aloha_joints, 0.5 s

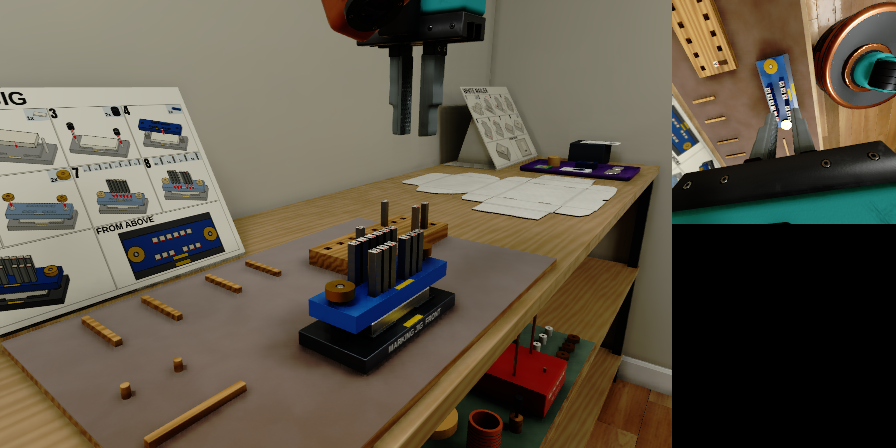R joints 17 -11 99 0 93 -106, 514 -140 227, 0 0 -100, -100 3 0, 19. Camera 288 272 258, 60 -75 -28, -79 -62 -1
[0.301, -0.199, 1.725, 0.002, 1.615, -1.844, 0.17]

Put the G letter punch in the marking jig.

[0.295, -0.198, 1.709, 0.003, 1.630, -1.838, 0.17]
